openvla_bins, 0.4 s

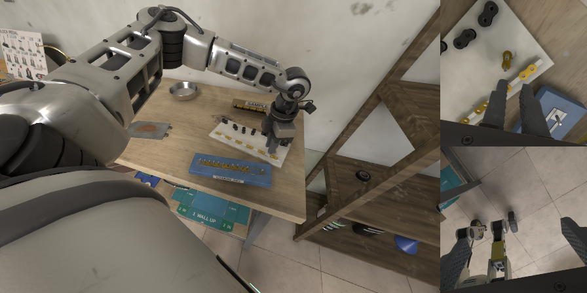R 426 125 146, 0 67 74, 78 46 -42, 110. L 165 1 505, -1 68 74, 5 74 -68, 16. Base. Head 39 48. Camera 428, 0 -67 -74

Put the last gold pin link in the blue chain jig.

128 128 128 128 128 128 255 143 124 139 128 118 116 38 128 128 128 128 128
